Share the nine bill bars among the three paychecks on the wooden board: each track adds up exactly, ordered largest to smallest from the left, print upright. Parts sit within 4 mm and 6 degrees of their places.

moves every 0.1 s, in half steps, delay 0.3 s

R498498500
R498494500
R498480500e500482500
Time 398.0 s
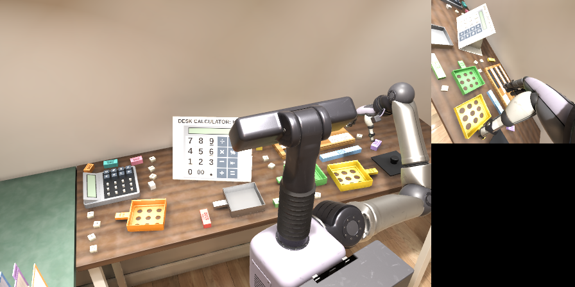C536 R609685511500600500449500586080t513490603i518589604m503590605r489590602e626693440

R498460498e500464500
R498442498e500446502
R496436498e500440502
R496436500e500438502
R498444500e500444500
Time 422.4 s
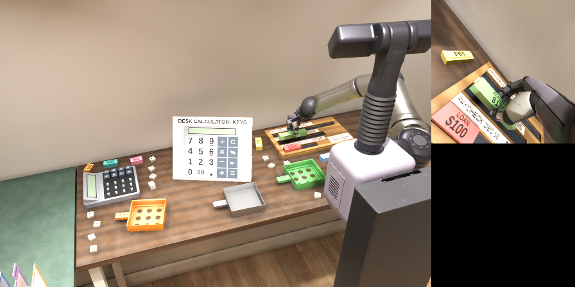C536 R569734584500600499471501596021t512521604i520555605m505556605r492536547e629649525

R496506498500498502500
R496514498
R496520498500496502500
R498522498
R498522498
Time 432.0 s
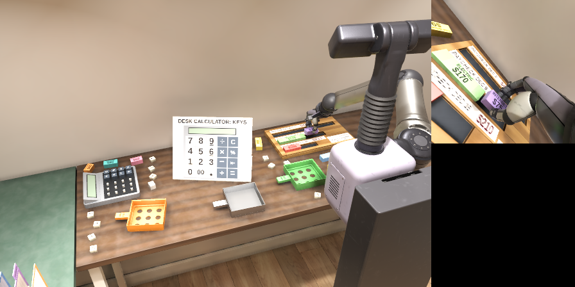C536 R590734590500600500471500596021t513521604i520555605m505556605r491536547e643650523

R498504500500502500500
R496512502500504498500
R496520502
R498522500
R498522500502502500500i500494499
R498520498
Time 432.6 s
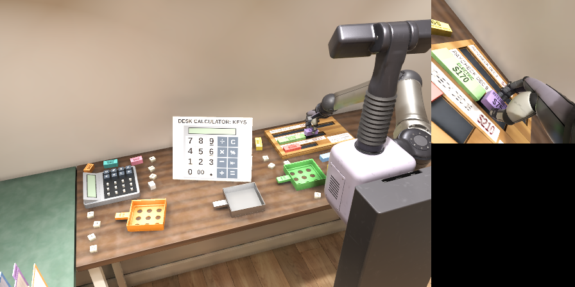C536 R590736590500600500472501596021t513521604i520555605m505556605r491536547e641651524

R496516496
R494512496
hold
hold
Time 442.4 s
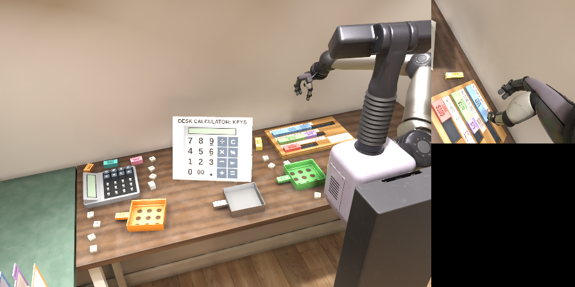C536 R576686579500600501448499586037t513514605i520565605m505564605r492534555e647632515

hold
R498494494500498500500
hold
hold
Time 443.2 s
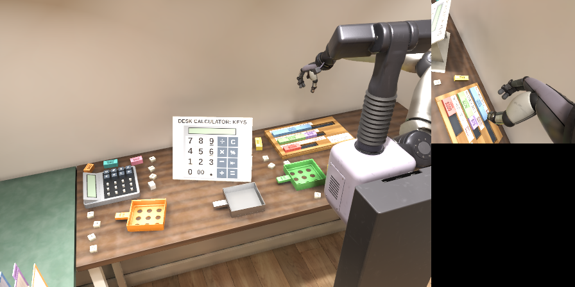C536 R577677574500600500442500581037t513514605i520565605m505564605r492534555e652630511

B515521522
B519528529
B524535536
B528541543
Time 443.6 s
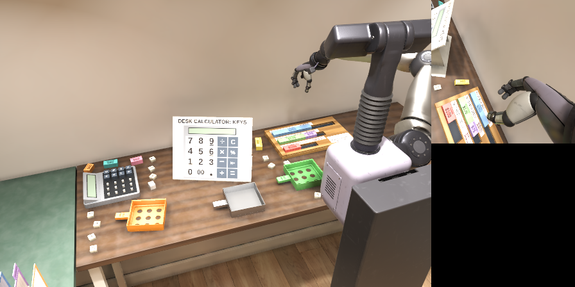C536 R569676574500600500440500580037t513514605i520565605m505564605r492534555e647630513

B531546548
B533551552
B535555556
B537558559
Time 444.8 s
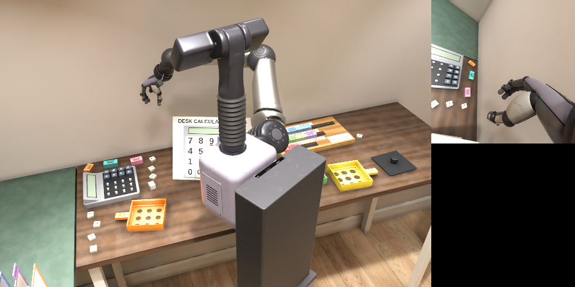C536 R423677555500600500409500542037t513514605i520565605m505564605r492534555e519630536

B526538540
B522532534
B517525526
B512518519
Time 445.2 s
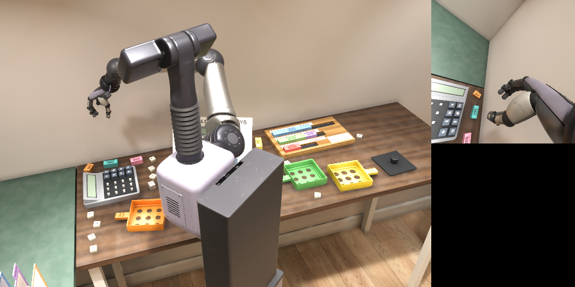C536 R389677538500600500405500531037t513514605i520565605m505564605r492534555e490630533

B508511511
hold
hold
hold
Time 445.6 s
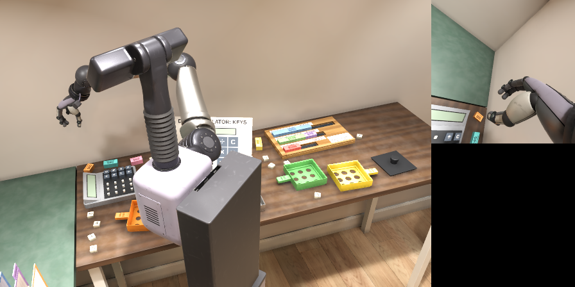C536 R369676526500600500403500523037t513514605i520565605m505564605r492534555e467630528

hold
hold
R495526510
R494556528500498500500
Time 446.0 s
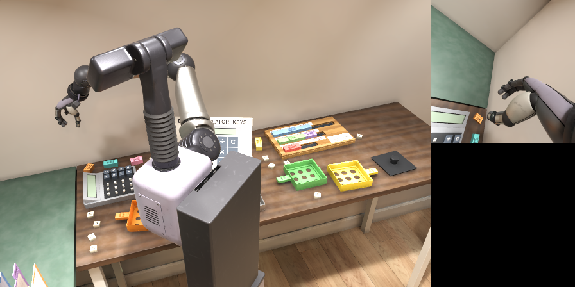C536 R370676527500600500403500523037t513514605i520565605m505564605r492534555e467630528

R491598552
R486628565500496500500
R484650575500496500500e471572524
R481658577e465580522
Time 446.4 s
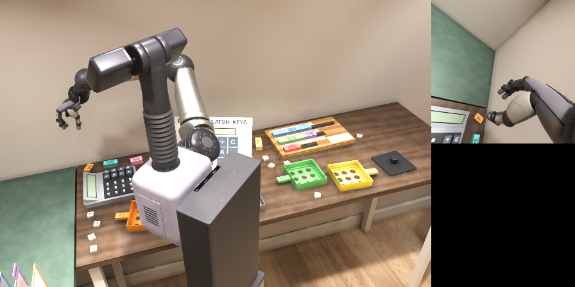C536 R369683530500600500403500523037t513514605i520565605m505564605r492534555e466633529

R482658575502496500500e461588518
R484654569502496500500
R485640555
R486624541
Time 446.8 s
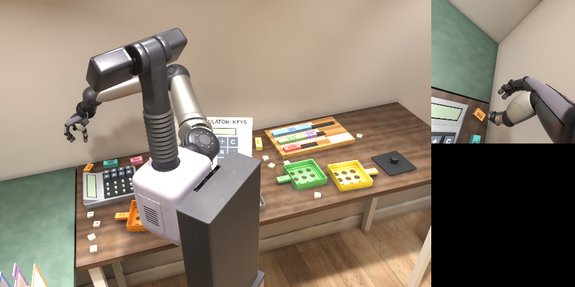C536 R366708542500600499402501521037t513514605i520565605m505564605r492534555e460644532

R487596525502498502500
R487570513
R492542504
R496520500
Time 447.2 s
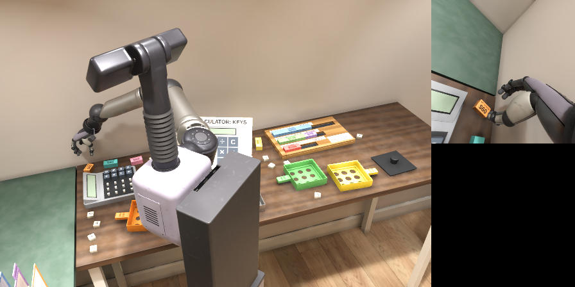C536 R363728550501600500402501519037t513514605i520565605m505564605r492534555e454657533

hold
hold
hold
R498524496
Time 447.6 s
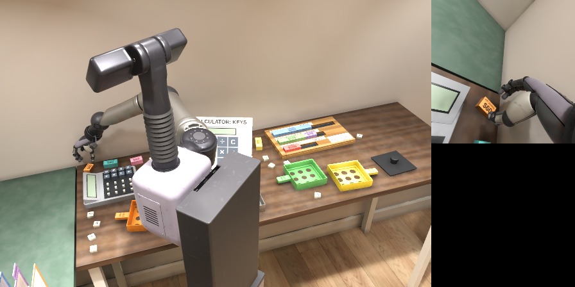C536 R362734551500600500402500519037t513514605i520565605m505564605r492534555e452660532

R498546496500498500500
R498556496
R498548496t500505500i499496500m500496500
R498532498i499495500m500495500
R500520496t500506500m500495500
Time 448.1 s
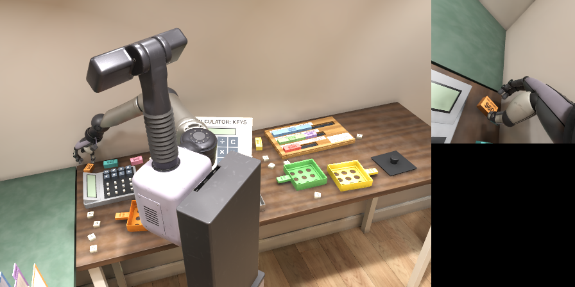C536 R362737551500600500402500518037t513514605i520565605m505564605r492534555e451662532

R500510498t500505500i500496500m500495500
Rt500505500i500496500m500495500
Rt500505500i500496500m500495500
Rt500500499i500496500m500500499
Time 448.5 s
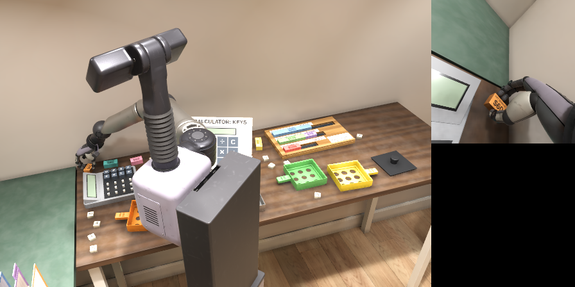C536 R362744551500600500402500518027t513519605i520560605m505559605r492534555e449666531

Rt500504499i500499500m500498499
Rt500508498i500498500m500496499r500500499
R500494496t501513497i500497499m500494499r500500498
R494468494t501513497i499496499m500494498e506486502
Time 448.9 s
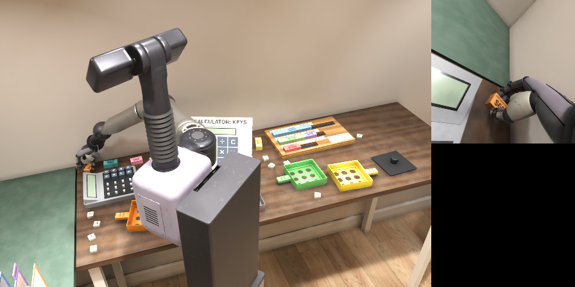C536 R362744551500600500402500518023t513521605i520557605m505557606r492534555e449666531

R492434492i499494499m500493498r500500498e510466505
R501388488500504500500i499494498r500500498e527436510
R521358487500508500500r500500498
R555346489500512500500r500500498
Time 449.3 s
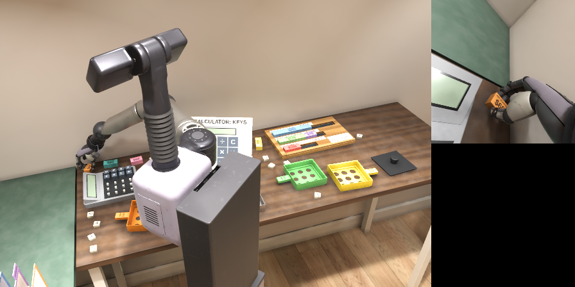C536 R362744551500600500402500518021t513523604i520557605m505557606r492534553e449666531

R589350491500516500500
R617362493500520500500i500495499r500500498e635420516
R632372496500524498500e652444511
R638378496498524498500
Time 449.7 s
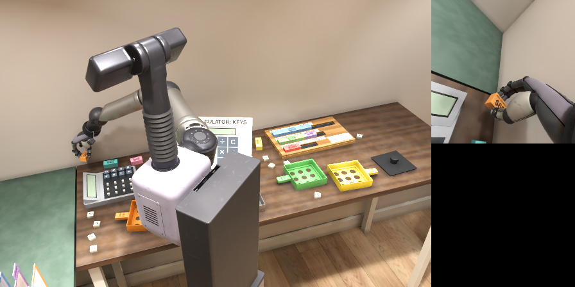C536 R364724550500600500402500521021t513522605i520557605m506556606r492534551e455654533

R640382496498524498500r500501498
R638386496498524498500
R635390494500524498500
R620400495500520498500
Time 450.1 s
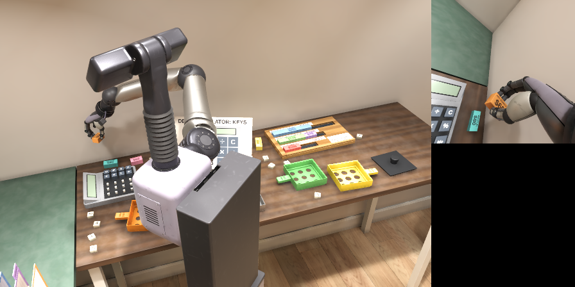C536 R385701549500600500406500534021t513522605i520557605m506556606r492534549e484642535

R604416496500518498500r499501499e585562491
R580434497500514498500e554558495
R558452497498510498500e536544496
R536470498e520526497
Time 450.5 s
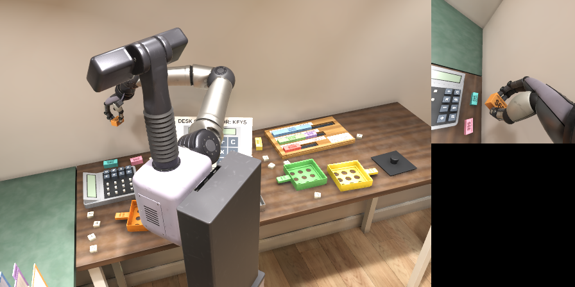C536 R404686549499600500410499544021t513522605i520557605m506556606r492535548e500646533

R518484499e510514499
hold
hold
hold
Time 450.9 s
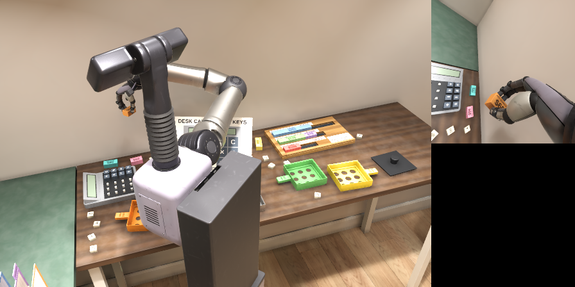C536 R415677549499600500413500550021t513522605i520557605m506556606r491536547e508654532

hold
hold
B497495497
B493488491
B487479485
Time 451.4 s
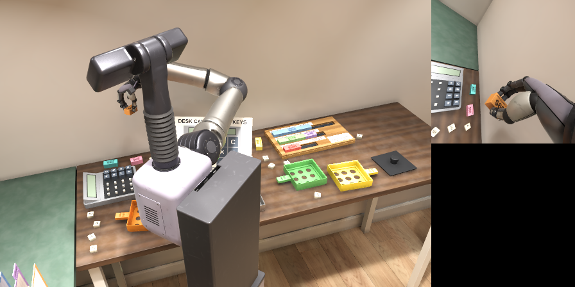C536 R416676549500600500413500550021t513522605i520557605m506556606r491536547e508655532

B482470479
B477462474
B474456469
B470450465
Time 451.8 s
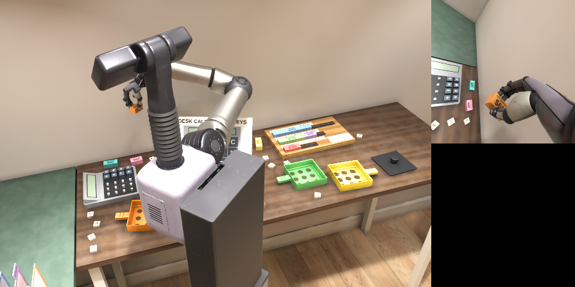C536 R423676552500600500415501552021t513522605i520557605m506556606r491536547e515655534

B467446462
B464443459
B463442458
B464441458
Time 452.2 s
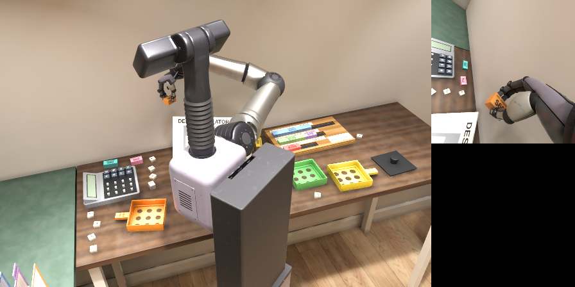C536 R459676568500600499421500561021t513522605i520557605m506556606r491536547e553655540

Rt502512497m499493497 B465442459
B466445461
B468449463
B471454467
